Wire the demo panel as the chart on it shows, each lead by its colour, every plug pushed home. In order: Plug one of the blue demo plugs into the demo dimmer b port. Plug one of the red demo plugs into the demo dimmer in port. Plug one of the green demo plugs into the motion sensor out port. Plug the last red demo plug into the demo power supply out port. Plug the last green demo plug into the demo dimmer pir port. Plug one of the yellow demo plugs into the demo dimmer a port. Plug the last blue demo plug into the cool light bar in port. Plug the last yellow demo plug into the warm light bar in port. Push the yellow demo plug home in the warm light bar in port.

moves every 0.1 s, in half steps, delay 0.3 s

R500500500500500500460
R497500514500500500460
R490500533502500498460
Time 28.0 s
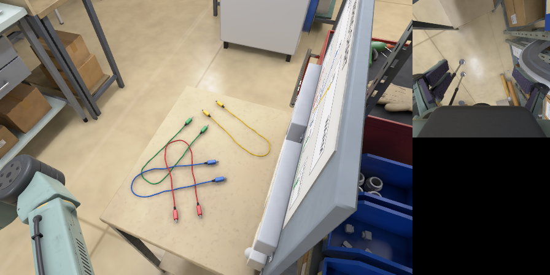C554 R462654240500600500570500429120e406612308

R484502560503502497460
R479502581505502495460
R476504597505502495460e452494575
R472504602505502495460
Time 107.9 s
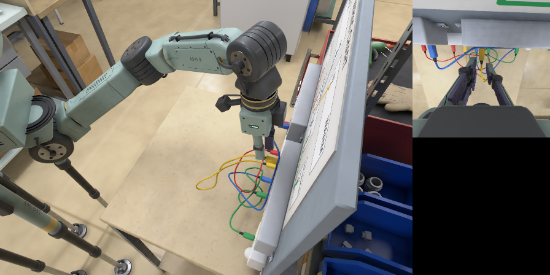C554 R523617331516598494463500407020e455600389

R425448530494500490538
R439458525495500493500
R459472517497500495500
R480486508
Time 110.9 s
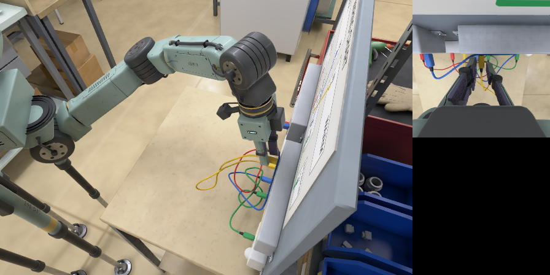C554 R528623329524596489461500408020e455605393

R500500500500500500480
hold
hold
hold
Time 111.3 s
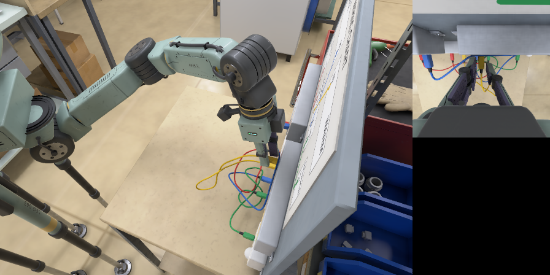C554 R528624329524596489461500408020e456605393

hold
hold
hold
hold
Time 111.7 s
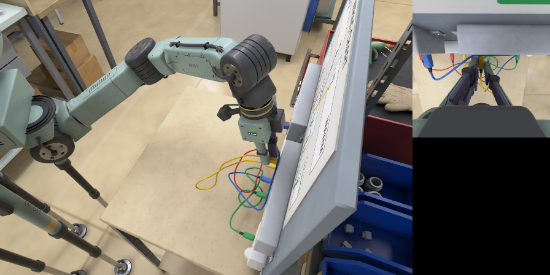C554 R528624329524596489461500408012e456605393

hold
hold
R505500497503500505500
R507498495505498507500
R512500494
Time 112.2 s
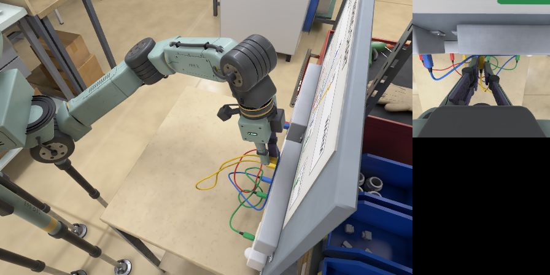C554 R528624329524596489461500408011e456605393

R516502493
R516502493
hold
R509502496498500498500e495494503
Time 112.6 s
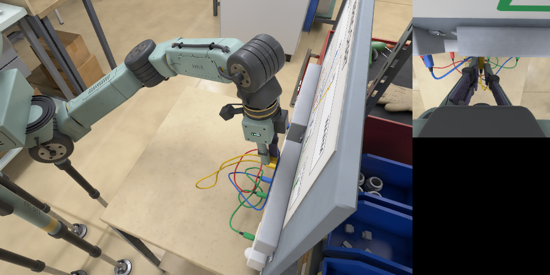C554 R528623329520598492462500408011e457604389

R502502498500500500500
hold
R502502498
hold
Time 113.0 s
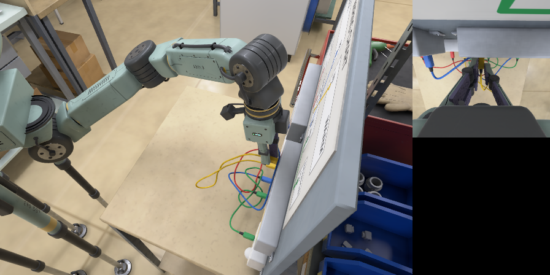C554 R528623329519598492462500408011e457604388

hold
R502502498498500500510
R502502498500500500509
R502502498500500500500
hold
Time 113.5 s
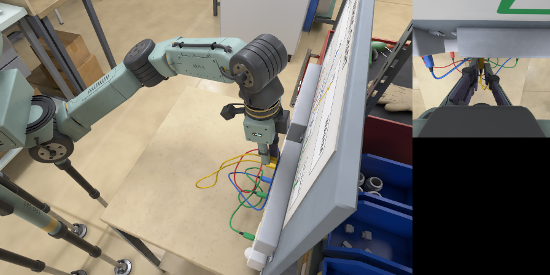C554 R528623329519598493462500408011e457603388

hold
hold
hold
hold
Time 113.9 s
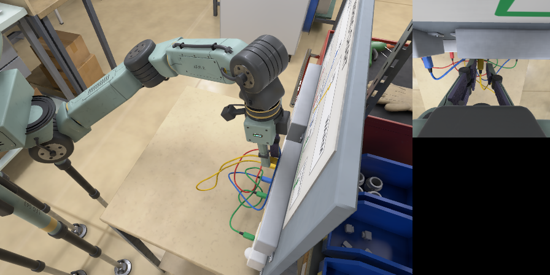C554 R528623329519598492462500408020e457603388

hold
R500500500
R495492503
R484478507
R468458515498500498500
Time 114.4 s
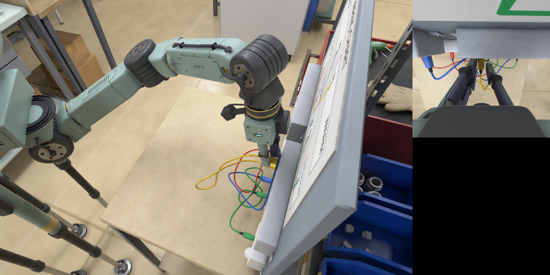C554 R528623329519598492462500408020e457603388

R448442521497500495500
R432436529497500493540
R423438532496500491540e449472562
R421442533494500488540
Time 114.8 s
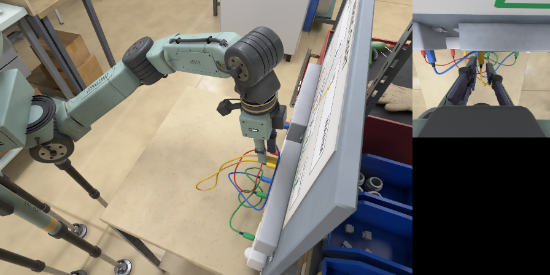C554 R525619330520598492462500408020e455602390

R421444533494500488540
R430452529496500491539
R448464523497500493500
R468478513497500497500
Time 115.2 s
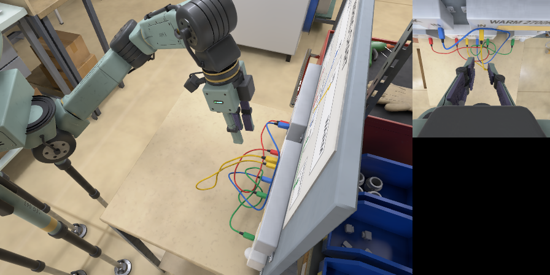C554 R510607336527596489462500407031e445596402

R487490505498500500500
hold
hold
R518514492502500502460
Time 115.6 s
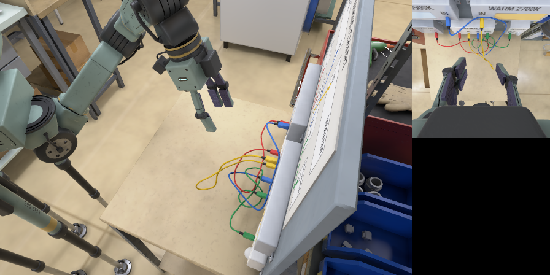C554 R499599341533594487462500407066e438595410

R540528485501500504460
R565546474503502507460e535510465
R580556465503502507460
R587562462505500507462
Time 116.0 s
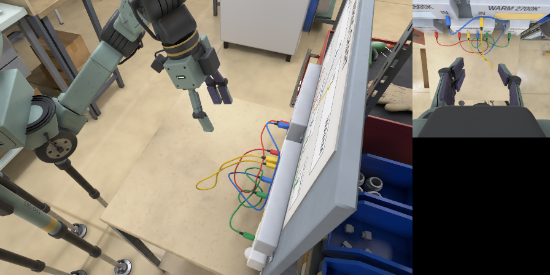C554 R500599341532594487462500407070e439595409

R584560464505500507500
R568548471503502505500
R550534479
R525516489500500500500
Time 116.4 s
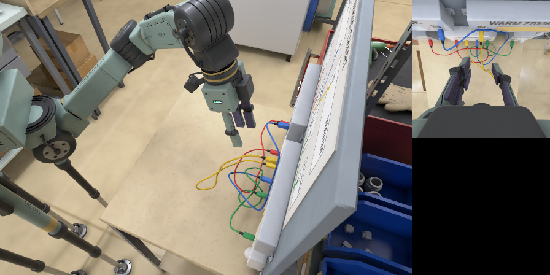C554 R513608336527595488461500408044e448598400

R509506498
hold
hold
hold
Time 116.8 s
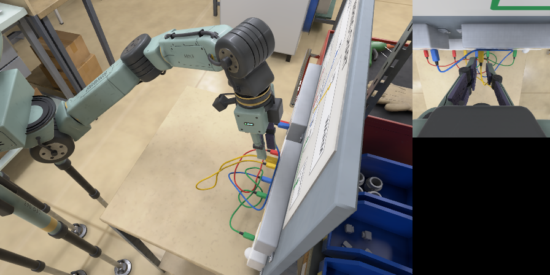C554 R526617330523597490461500408019e454602391

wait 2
R505514497
R509528496500500498500e501508506
R511532496
R509522498
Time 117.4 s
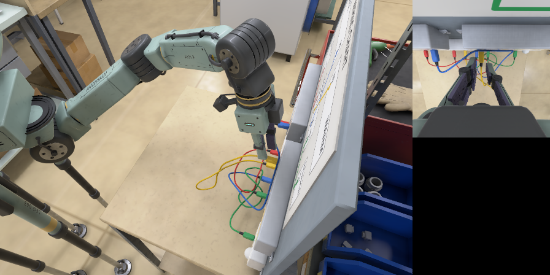C554 R526618330524597490461500408019e454602392

R505512497
R503508497
hold
hold
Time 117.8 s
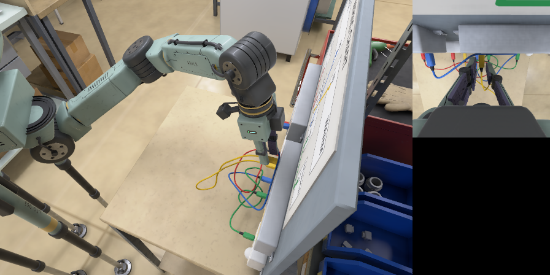C554 R528623329524596490461500408019e455604392

R500500500500500500480
hold
hold
hold
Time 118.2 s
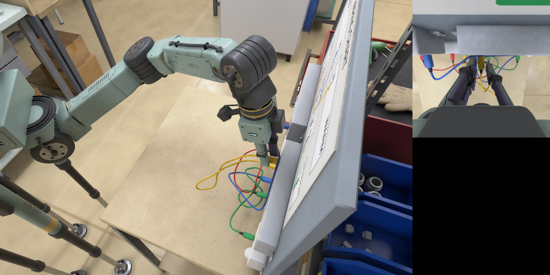C554 R528624329524596490461500408020e455604392

hold
hold
hold
hold
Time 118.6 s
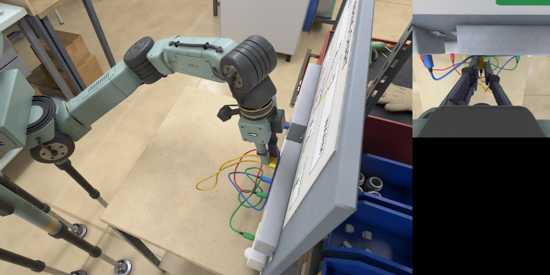C554 R528624329524596490461500408012e455604392

hold
hold
R504500499501500504500
R507498497502500509500
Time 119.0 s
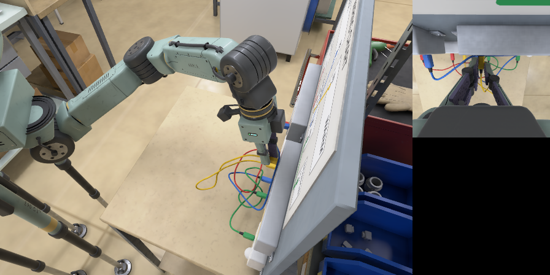C554 R528624329524596490461500408011e455604392

R512498494
R516500493
R516502493
hold
R509502496498498498500
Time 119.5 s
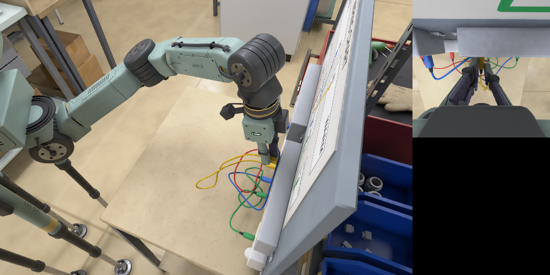C554 R528623329519598492461500408011e457604389

R502502498498498500500
hold
R502502498
R502500498500500500500
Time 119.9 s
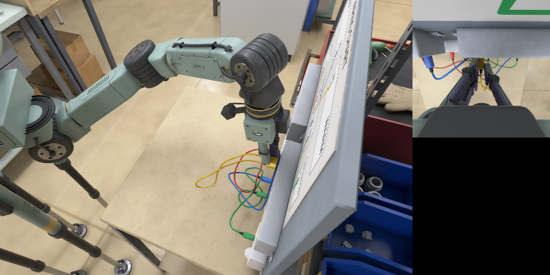C554 R528623329519598492461500408011e457604388

hold
hold
R502502498500500500510
R502502498500500500509
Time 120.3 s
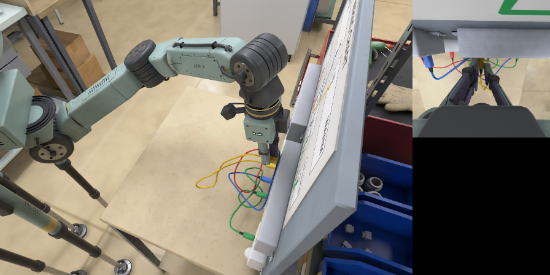C554 R528623329519598492462499408011e457604388

hold
hold
hold
hold
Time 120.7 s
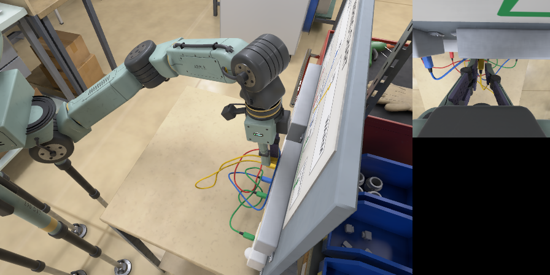C554 R528623329518598492462499408018e457604388

hold
hold
hold
R488484506
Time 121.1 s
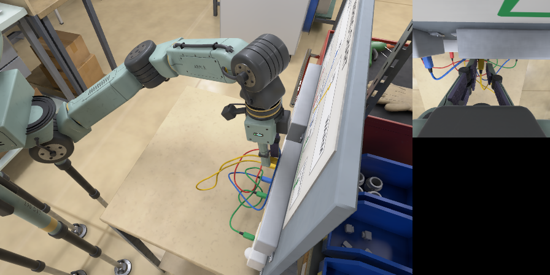C554 R528623329518598492462499408020e457604388

R475466511500500498500
R455446518499500496500e472470531
R439438525497500493540e461468546
R425438532496500491540e453472561
R421442533496500489540e450480565
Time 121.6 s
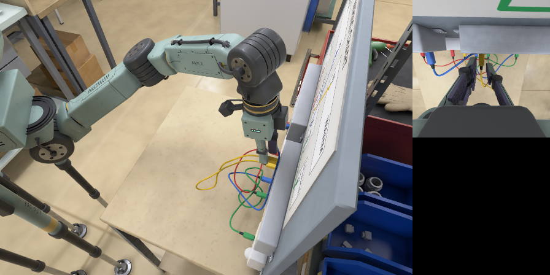C554 R526620330519598492462500408020e456602389

R420444535496500489540e447482562
R425446532496502489538e451484552
R441458525495502493500e462490539
R459472517497500495500
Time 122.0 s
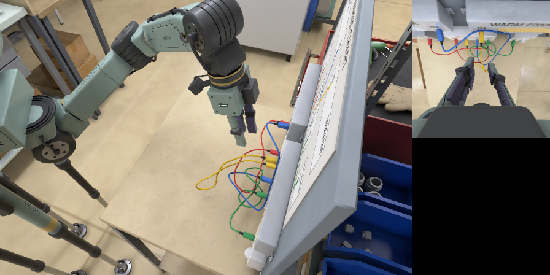C554 R512608336526596490462500407032e447597401

R479486510
hold
hold
hold
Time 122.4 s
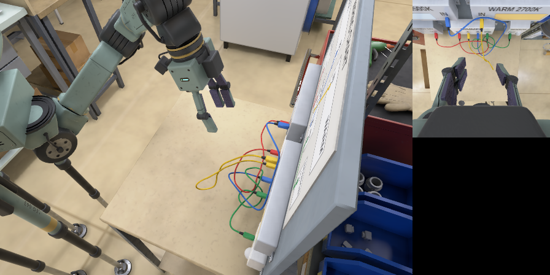C554 R500599341532594487462501408067e438594410

R518514492500500502460
R539528482499500504460
R566546472501502506460
R580556465502502509460
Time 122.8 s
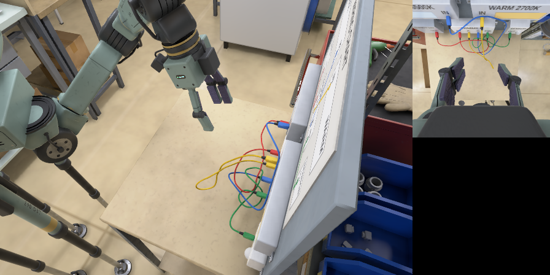C554 R499598342532594487462501408070e438594410

R585562462504500509463e550518444
R585560462503500507500e546516441
R571548469503500505500
R548534480
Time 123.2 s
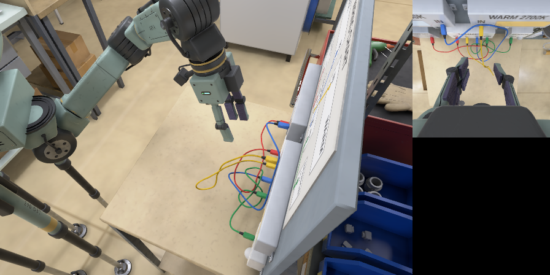C554 R510607337528595487461499408048e446597403

R525518489
hold
hold
hold
